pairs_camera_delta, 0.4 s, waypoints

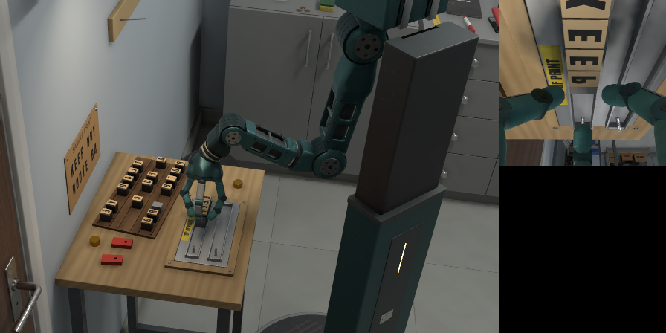R -126 123 1850, -11 98 16, 83 18 -53, 40, tips 0 -28 152, 25 14 153, -24 14 152. Base. Camera 1239, 7 -81 -58

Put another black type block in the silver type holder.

position x=-59 y=-100 z=+106 rotation rx=-0.1 ry=+4.3 rz=+3.0 grip=-1 thumb thumb_x=+0 thumb_y=+0 thumb_z=+0 index index_x=-1 index_y=+0 index_z=+0 middle middle_x=+0 middle_y=+0 middle_z=+0 | base forward=+0 left=+0 turn_left=+0.0
